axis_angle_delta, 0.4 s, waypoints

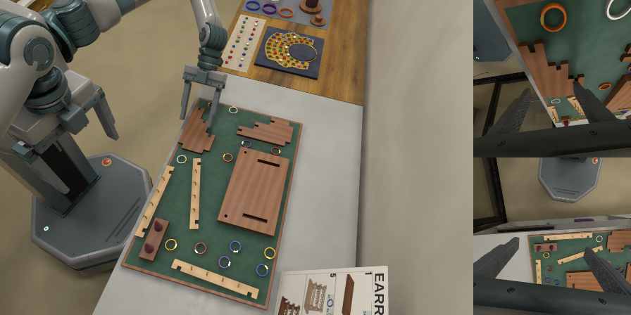R 432 -94 319, 0 0 -100, 0 100 0, 128. L 440 274 57, 12 -63 -76, 98 19 0, 82. Base. Camera 796 -251 828, -19 50 -84, 89 46 7

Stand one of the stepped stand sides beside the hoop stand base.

right position: 0.0 0.0 0.0; rotation: 0.75 -0.66 0.03 0.1
left position: 0.0 0.0 -2.5; rotation: 0.76 -0.64 0.07 0.5
base: 0.0 0.0 0.0
